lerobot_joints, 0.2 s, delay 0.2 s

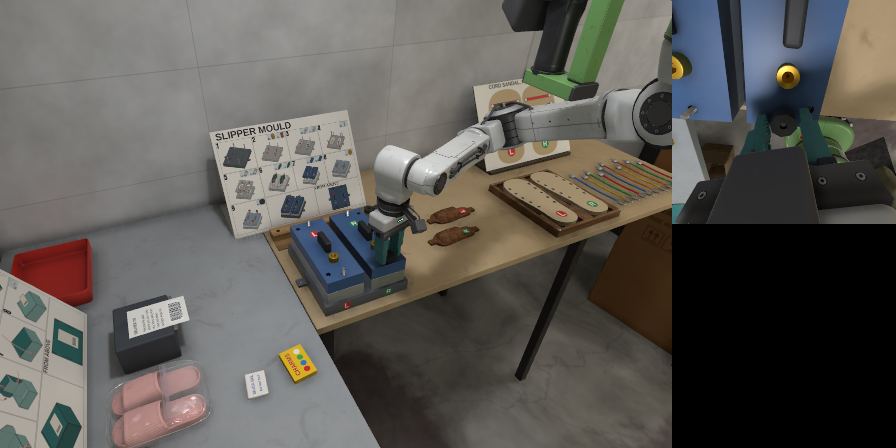R joints 4 66 -103 119 63 -92 99, 601 350 86, 0 0 -100, 31 -95 0, 38. Torso joints 487. Base. Camera -56 762 717, 75 -32 -58, -39 -92 1
{"j1.pos": 4.0, "j2.pos": 65.9, "j3.pos": -102.6, "j4.pos": 119.4, "j5.pos": 62.9, "j6.pos": -91.6, "j7.pos": 99.5, "grip.pos": 40, "t1.pos": 486.7, "forward.pos": 0.0, "left.pos": 0.0, "turn_left.pos": 0.0}

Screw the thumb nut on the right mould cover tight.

{"j1.pos": 2.3, "j2.pos": 74.1, "j3.pos": -108.3, "j4.pos": 119.6, "j5.pos": 66.9, "j6.pos": -82.8, "j7.pos": 47.5, "grip.pos": 40, "t1.pos": 488.2, "forward.pos": 0.0, "left.pos": 0.0, "turn_left.pos": 0.0}
